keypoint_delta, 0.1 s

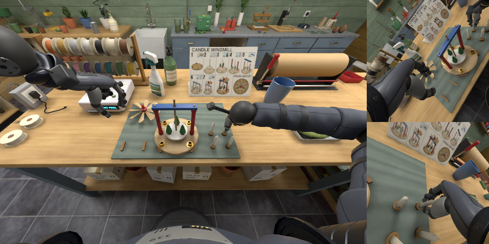R 212 457 370, 0 100 0, 43 0 91, 6, tips 15 33 124, 23 54 126, 6 54 125, -9 40 65, -21 39 59. L -220 264 290, 0 100 0, -45 0 -89, 39, tips 15 -20 125, 24 -74 125, 6 -74 126, -10 -40 66, -22 -39 60. Base. Head -3 49. Camera 523, 0 75 66, 100 0 0

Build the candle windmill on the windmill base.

R500487500503500506497500495t500507499i500497500m500497500r500500497l501500497 L500500500t500501500i500501500m500501500r500500500l500500500 B500500500 E499500
